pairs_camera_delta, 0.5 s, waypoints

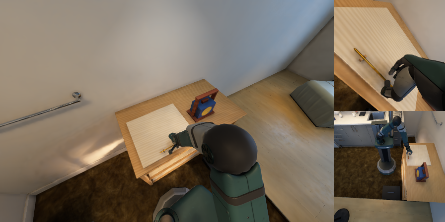R 59 235 798, 21 69 69, -48 -55 69, 9, tips 17 30 106, 18 64 108, 6 43 74. Base. Head 58 52. Camera 815, 0 -61 -79

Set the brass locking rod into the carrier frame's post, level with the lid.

position x=+0 y=+14 z=+19 rotation rx=+0.2 ry=+0.0 rz=+0.0 grip=+1 thumb thumb_x=+0 thumb_y=+0 thumb_z=+0 index index_x=+0 index_y=+0 index_z=+0 middle middle_x=+0 middle_y=+0 middle_z=+0 | base forward=+0 left=+0 turn_left=+0.0 | head pan=-0.2 tilt=+0.0
